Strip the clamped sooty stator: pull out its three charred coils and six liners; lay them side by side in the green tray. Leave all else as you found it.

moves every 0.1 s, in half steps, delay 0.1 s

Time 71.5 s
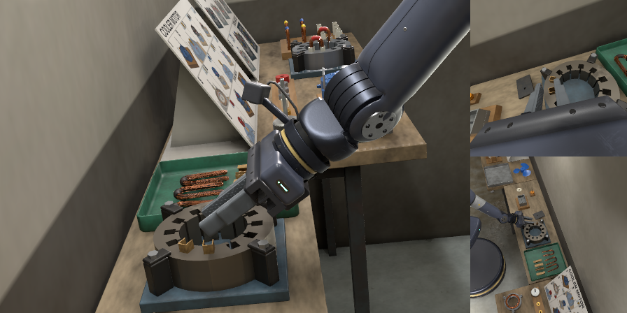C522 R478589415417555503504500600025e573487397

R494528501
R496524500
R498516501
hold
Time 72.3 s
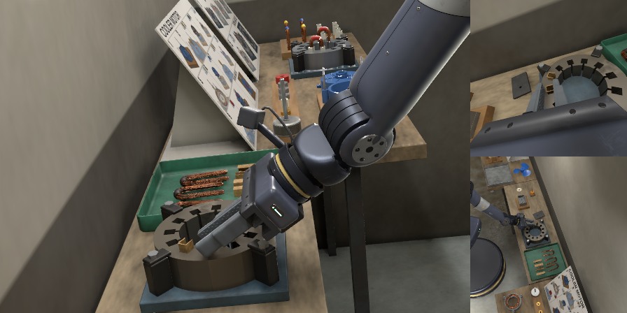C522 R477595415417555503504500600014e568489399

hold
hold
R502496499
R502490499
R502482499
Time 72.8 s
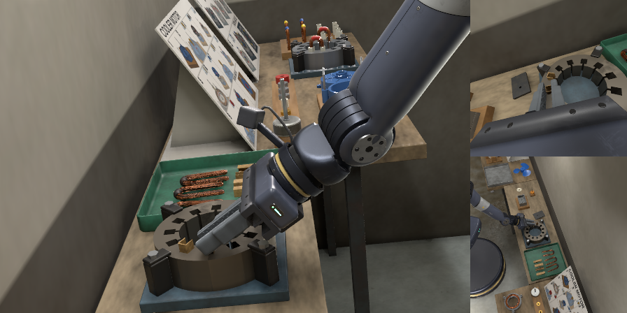C522 R477594415417555503504500600014e568489398

R502478499
R502466499
R502454499
R503448501
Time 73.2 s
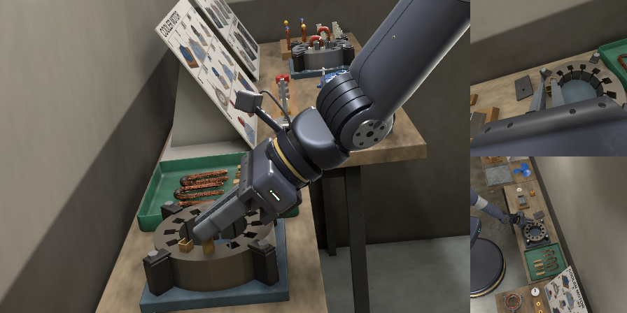C522 R477587415417555503504500600014e574486397

R502446499
R502456499
R503468501
R501482502
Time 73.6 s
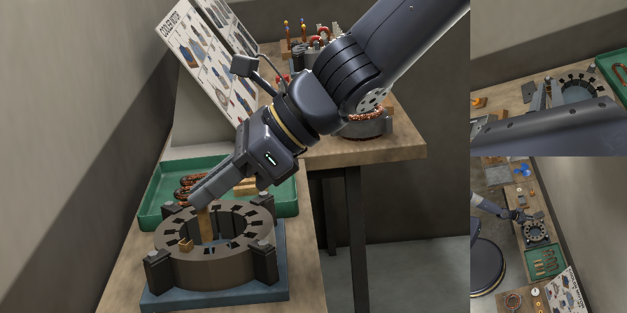C522 R477579414417555503504500600014e580483395

hold
hold
hold
R506492508500502500508
R510484522
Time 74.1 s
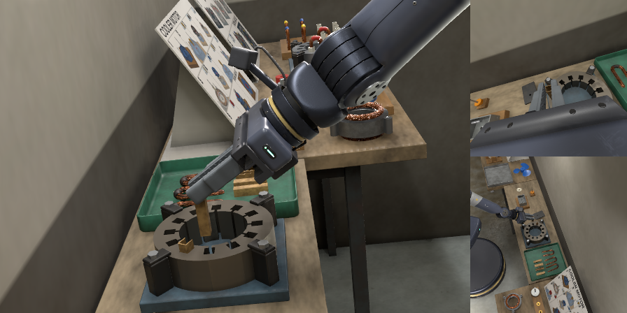C522 R477577415417556503504500600014e582482394

R520480546
R531480569
R539492588
R541506596500498500500
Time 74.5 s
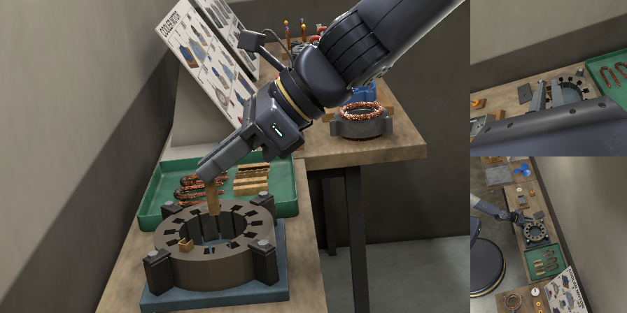C522 R481573426417555504504500600014e586482398

R541514598
R543518597
R541522596500500496500
R538528595500500491500
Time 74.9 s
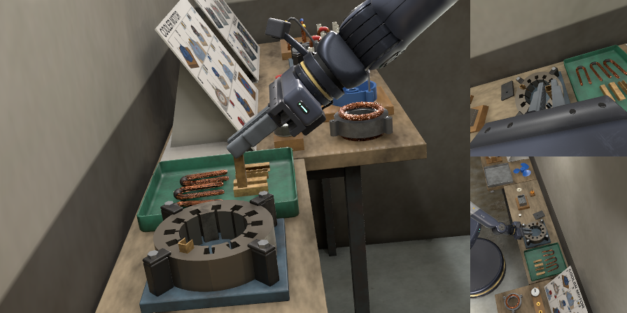C522 R490577447417556502503500600014e585484408

R533536593500500485500
R528546588500500480500
R517562573500500480500
R504572553500500485500
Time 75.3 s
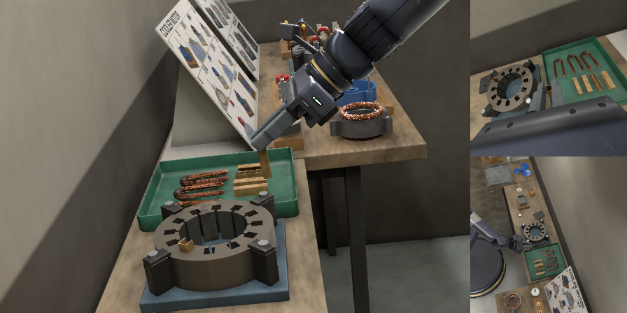C522 R497586467424565501502500600014e581490420

R495562533500500491500
R489544516
R474528505502502499500
R457520502
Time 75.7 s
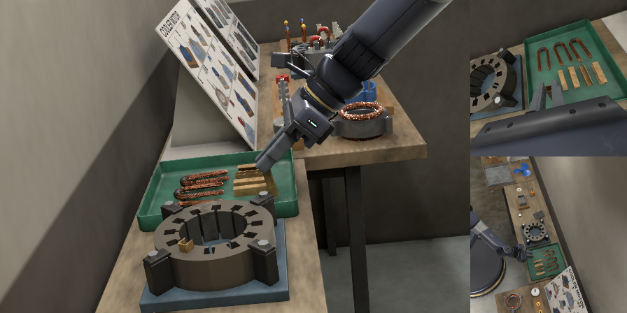C522 R495598473428569501502500600014e575496427

R452528502500500500508
R456540500
R470542500
R482536499500500500514
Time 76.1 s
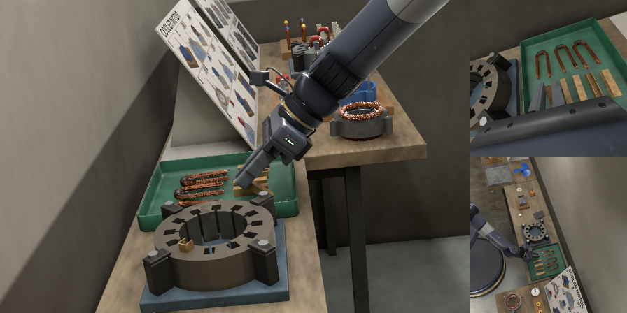C522 R485605473428570501502500600014e568503430

R493520499501500502505
hold
hold
R502498499
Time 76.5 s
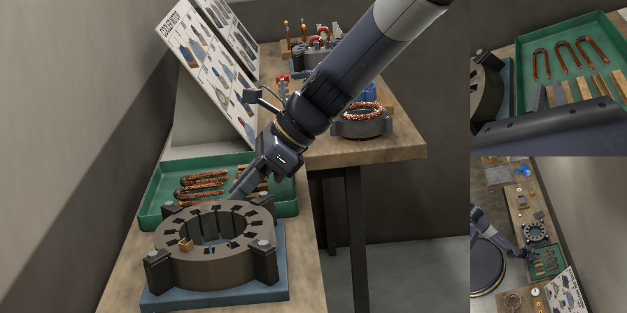C522 R484609473428569501502500600019e566505431

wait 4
R501482497
R501464493500502500505
R498444481503508501500
R495430469505514502500
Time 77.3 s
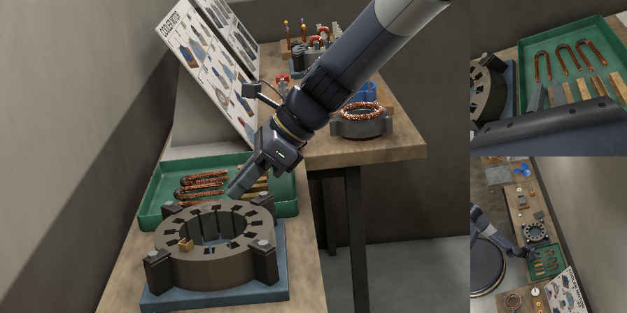C522 R484604472428569503504500600024e568501427

R491428451505522502500
R488438435505530502500
R485452421503532503500
R484466415502530505500
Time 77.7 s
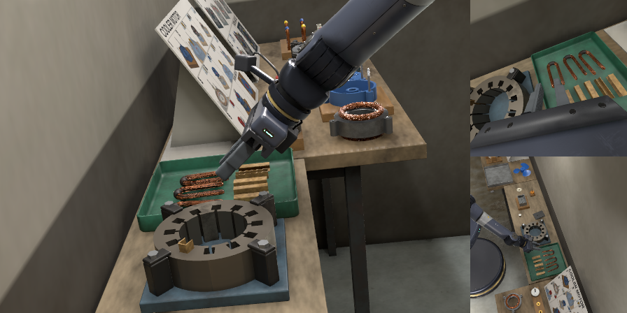C522 R481590461429568519522496598024e573490411

R486482430502524505500
R489492446502516504500
R493496455500512504500
R494496457500510504500
